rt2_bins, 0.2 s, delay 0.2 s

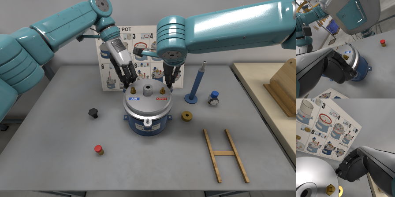R 557 -81 946, 0 1 -100, 90 -44 0, 26, tips 15 27 124, 22 68 125, 3 67 125. L 555 87 945, 0 -1 -100, 72 69 0, 26, tips 18 -26 124, 16 -68 125, 3 -66 125. Base. Head 0 50. Camera 176 1 1279, 64 0 -77, 0 -100 0

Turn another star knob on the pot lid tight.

0 128 128 128 128 128 126 225 128 128 128 128 128 128 128 128 128 128 128 128 128 128 126 226 127 128 128 128 129 127 128 128 128 128 128 128 128 128
